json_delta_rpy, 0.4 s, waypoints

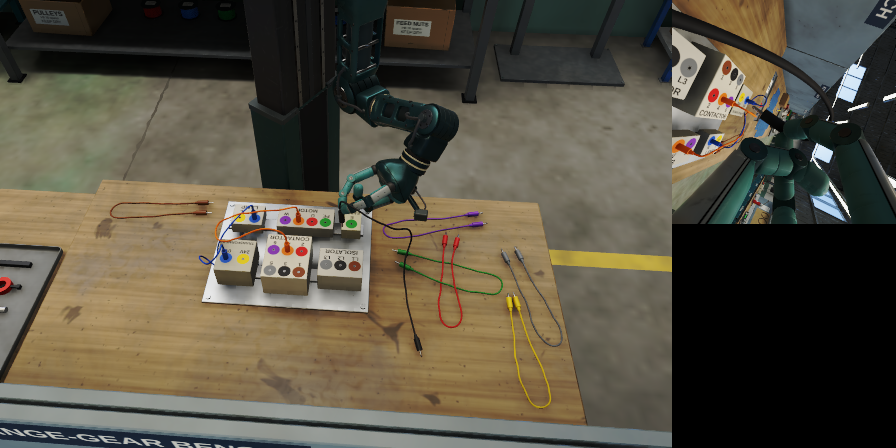R 219 -257 1066, -44 -86 -27, -30 -14 94, 14, tips 0 29 105, 8 4 147, -7 4 148. Base. Camera 621 -827 1866, -38 51 -77, 80 60 0

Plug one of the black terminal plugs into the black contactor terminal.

{"arm": {"position": {"x": -48.8, "y": -82.7, "z": -9.8}, "rotation": {"roll": 6.8, "pitch": -0.5, "yaw": -24.8}, "grip": 0.00, "thumb": {"thumb_x": 0.0, "thumb_y": 0.1, "thumb_z": -0.1}, "index": {"index_x": -6.3, "index_y": -3.6, "index_z": -3.9}, "middle": {"middle_x": 6.4, "middle_y": -2.7, "middle_z": -3.7}}, "base": {"forward": -0.1, "left": 0.0, "turn_left": 0.0}}
